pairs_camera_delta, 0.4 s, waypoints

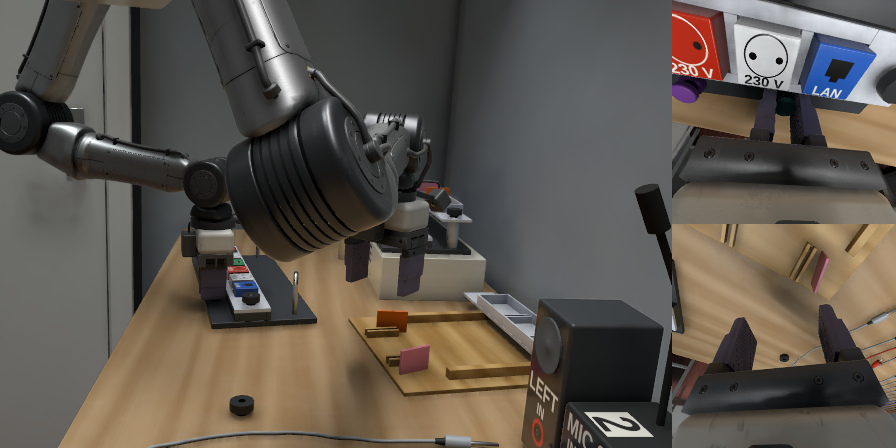R 60 69 832, -5 98 21, 79 17 -59, 69. L -198 104 1033, -5 98 21, 29 22 -93, 19. Camera 362, 6 -98 -21

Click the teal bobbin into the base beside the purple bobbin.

R: position x=+0 y=+0 z=+0 rotation rx=-0.1 ry=+0.9 rz=+0.2 | L: position x=-1 y=+14 z=+3 grip=-19
